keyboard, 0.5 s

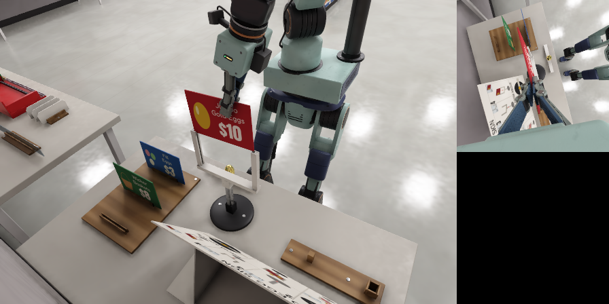R -31 366 544, -26 95 17, 56 0 83, 1. Base. Camera 1513, -6 68 74, 100 8 0

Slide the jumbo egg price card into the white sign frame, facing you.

> d1 f11 s1 x1
